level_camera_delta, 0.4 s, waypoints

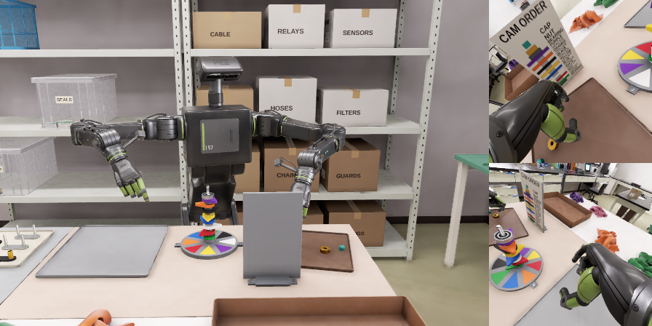R -324 441 1205, 34 93 15, 42 0 -91, 40, tips 15 9 115, 15 85 116, 6 44 74, -10 40 66, -21 39 60. L 145 539 1220, -13 99 4, 32 1 95, 24, tips 16 -20 106, 17 -74 108, 6 -44 74, -10 -40 66, -22 -39 60. Base. Camera 642, 0 26 96, 100 0 0

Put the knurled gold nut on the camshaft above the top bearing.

R500500500500500500499t500500500i500499501m500500500r500500500l500500500 L615560480494519487500t501500500i500500500m500500500r500500500l500500500 B500500500
